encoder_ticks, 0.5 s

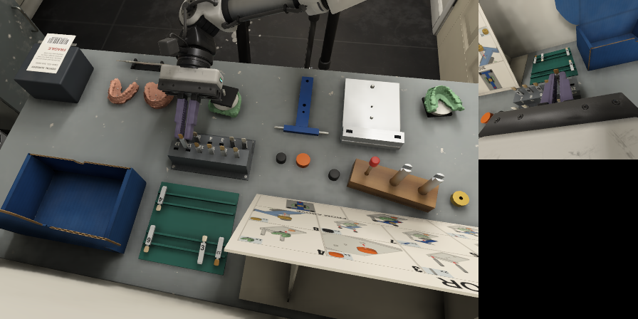R joints -23 101 112 132 164 87 -113, 715 -255 91, 91 -19 -37, -21 -98 -1, 8. Torso joints 648. Base. Camera 1018 -112 609, -42 -7 -90, 2 100 -9
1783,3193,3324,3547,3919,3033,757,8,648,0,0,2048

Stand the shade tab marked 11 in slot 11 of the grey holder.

1794,3207,3336,3543,3908,3032,736,0,647,0,0,2048
